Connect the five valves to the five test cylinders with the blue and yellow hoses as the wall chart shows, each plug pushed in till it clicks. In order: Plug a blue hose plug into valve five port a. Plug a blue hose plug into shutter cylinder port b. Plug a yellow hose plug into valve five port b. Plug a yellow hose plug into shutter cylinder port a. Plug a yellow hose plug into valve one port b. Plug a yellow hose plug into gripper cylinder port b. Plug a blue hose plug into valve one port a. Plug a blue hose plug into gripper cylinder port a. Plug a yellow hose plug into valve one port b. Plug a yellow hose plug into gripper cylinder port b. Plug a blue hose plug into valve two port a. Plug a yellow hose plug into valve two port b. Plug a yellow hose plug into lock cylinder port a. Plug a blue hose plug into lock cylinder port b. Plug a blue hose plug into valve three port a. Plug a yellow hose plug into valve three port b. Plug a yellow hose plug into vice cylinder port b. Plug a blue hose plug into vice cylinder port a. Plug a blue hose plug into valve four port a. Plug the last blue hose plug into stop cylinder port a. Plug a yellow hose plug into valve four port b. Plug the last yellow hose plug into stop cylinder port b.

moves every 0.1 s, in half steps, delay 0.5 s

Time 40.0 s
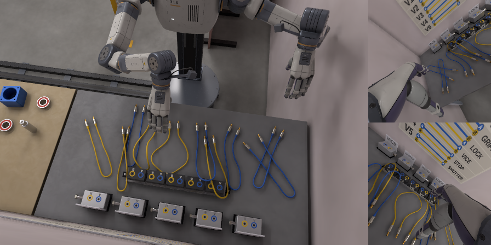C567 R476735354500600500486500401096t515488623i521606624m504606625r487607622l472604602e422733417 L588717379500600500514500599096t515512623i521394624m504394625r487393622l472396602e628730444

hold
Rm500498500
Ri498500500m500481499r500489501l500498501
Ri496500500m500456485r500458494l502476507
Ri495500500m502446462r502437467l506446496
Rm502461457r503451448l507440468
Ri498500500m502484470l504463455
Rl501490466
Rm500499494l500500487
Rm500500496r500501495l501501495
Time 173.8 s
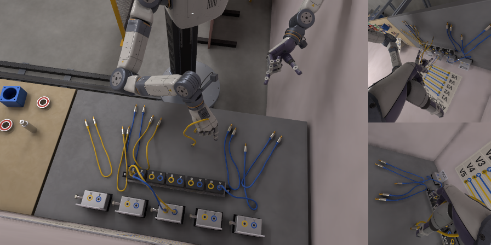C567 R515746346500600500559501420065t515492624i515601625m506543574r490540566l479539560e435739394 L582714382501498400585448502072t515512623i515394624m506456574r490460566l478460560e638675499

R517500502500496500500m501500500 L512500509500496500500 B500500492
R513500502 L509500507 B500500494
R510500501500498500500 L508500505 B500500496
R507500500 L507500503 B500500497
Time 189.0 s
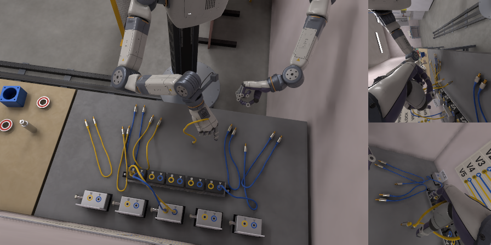C567 R515746346500600500559500419065t515492624i515601625m506543574r490540566l479539560e436739396 L550748371450562439577500437000t518460606i520451607m506455563r490457556l478459551e617683452

hold
hold
hold
hold
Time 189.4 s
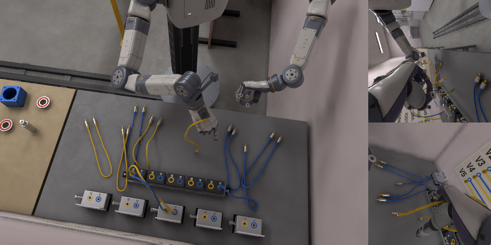C567 R515746346500600500559500419065t515492624i515601625m506543574r490540566l479539560e436739396 L549748371450562439577500437000t518459606i520451607m506455565r490457558l478459552e617683451

hold
hold
hold
hold
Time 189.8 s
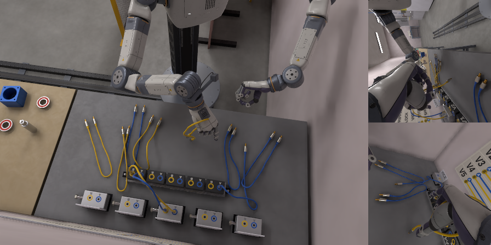C567 R515746346500600500559500419065t515492624i515601625m506543574r490540566l479539560e436739396 L549748371450562439577500437000t518459606i520451607m506455564r490458557l478459552e617683451

hold
hold
hold
hold
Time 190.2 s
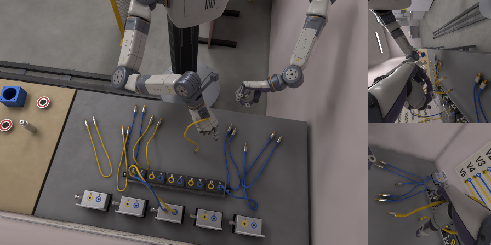C567 R515746346500600500559500419065t515492624i515601625m507543574r490540566l479539560e436739396 L549747371450562439577500437000t518459606i520451607m506455564r490458557l478459552e617683451

hold
hold
hold
hold
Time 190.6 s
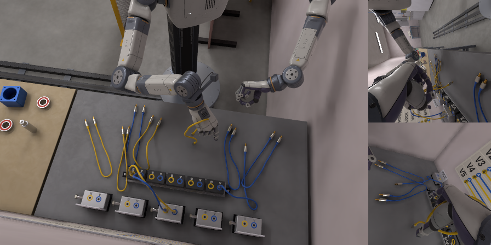C567 R515746346500600500559500419065t515492624i515601625m506543574r490540566l479539560e436739396 L549747371450562439577500437000t518459606i520451607m506455564r490458557l478459552e617683451

hold
hold
hold
hold
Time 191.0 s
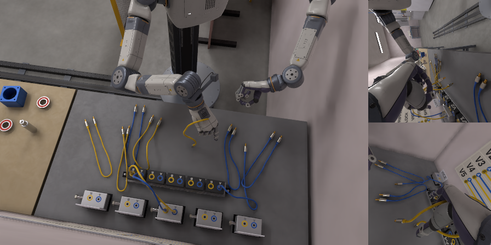C567 R515746346500600500559500419065t515492624i515601625m506543574r490540566l479539560e436739396 L549747371450562439577500437000t518459606i520451607m506455564r490458557l478459552e617683451

hold
hold
hold
hold
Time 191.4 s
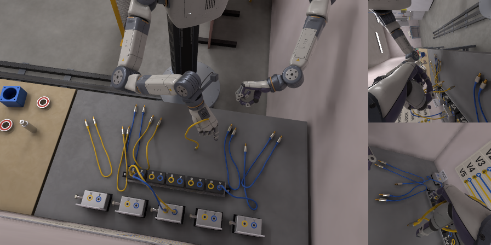C567 R515746346500600500559500419065t515492624i515601625m506543574r490540566l479539560e436739396 L549747371450562439577500437000t518459606i520451607m506455564r490458557l478459552e617683451

hold
hold
hold
hold
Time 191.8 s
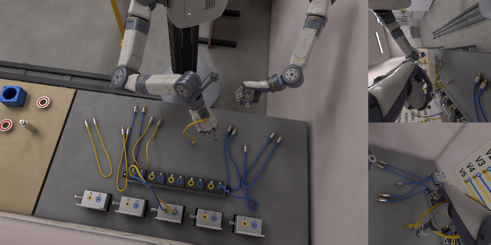C567 R515746346500600500559500419065t515492624i515601625m506543574r490540566l479539560e436739396 L549747371450562439577500437000t518459606i520451607m506455564r490458557l478459552e617683451

hold
hold
hold
hold
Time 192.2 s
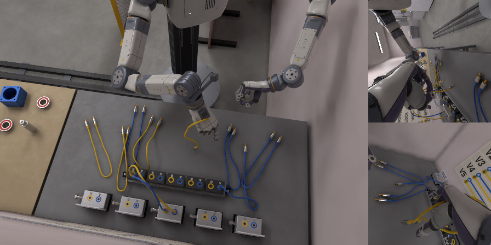C567 R515746346500600500559500419065t515492624i515601625m506543574r490540566l479539560e436739396 L549747371450562439577500437000t518459606i520451607m506455564r490458557l478459552e617683451

hold
hold
hold
hold
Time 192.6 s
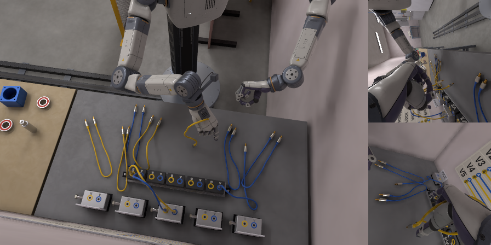C567 R515746346500600500559500419065t515492624i515601625m506543574r490540566l479539560e436739396 L549747371450562439577500437000t518459606i520451607m506455564r490458557l478459552e617683451

hold
hold
hold
hold
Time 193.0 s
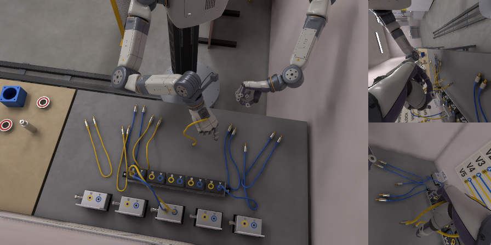C567 R515746346500600500559500419065t515492624i515601625m506543574r490540566l479539560e436739396 L549747371450562439577500437000t518459606i520451607m506455564r490458557l478459552e617683451

hold
hold
hold
hold
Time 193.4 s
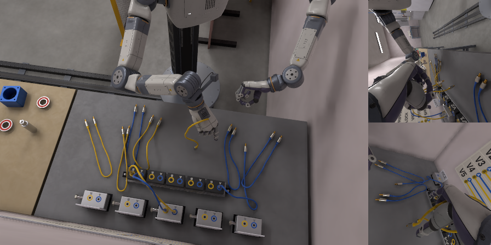C567 R515746346500600500559500419065t515492624i515601625m506543574r490540566l479539560e436739396 L549747371450562439577500437000t518459606i520451607m506455564r490458557l478459552e617683451

hold
hold
hold
hold
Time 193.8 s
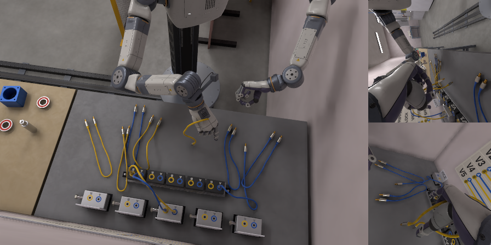C567 R515746346500600500559500419065t515492624i515601625m506543574r490540566l479539560e436739396 L549747371450562439577500437000t518459606i520451607m506455564r490458557l478459552e617683451

hold
hold
hold
hold
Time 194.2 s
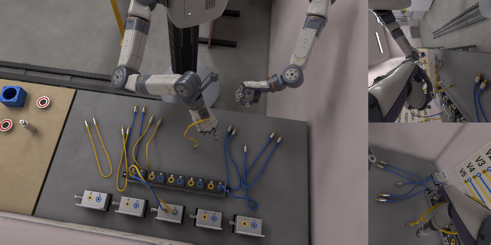C567 R515746346500600500559500419065t515492624i515601625m506543574r490540566l479539560e436739396 L549747371450562439577500437000t518459606i520451607m506455564r490458557l478459552e617683451

hold
hold
hold
hold
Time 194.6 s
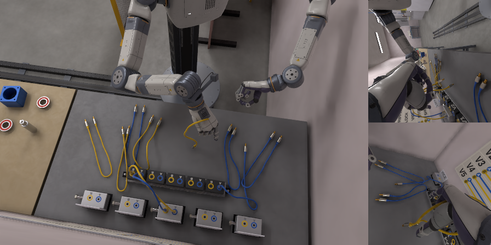C567 R515746346500600500559500419065t515492624i515601625m506543574r490540566l479539560e436739396 L549747371450562439577500437000t518459606i520451607m506455564r490458557l478459552e617683451

hold
hold
hold
hold
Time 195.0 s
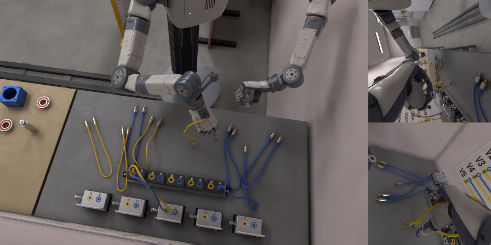C567 R515746346500600500559500419065t515492624i515601625m506543574r490540566l479539560e436739396 L549747371450562439577500437000t518459606i520451607m506455564r490458557l478459552e617683451

hold
hold
hold
hold
